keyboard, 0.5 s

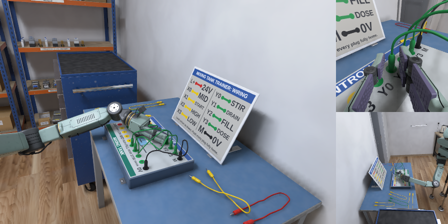R 11 479 770, 89 23 -39, -40 -3 -92, 25. Base. Camera 560, 3 43 90, 100 -6 0

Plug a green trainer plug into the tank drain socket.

> a46 r38 w22 i12 e1 j10
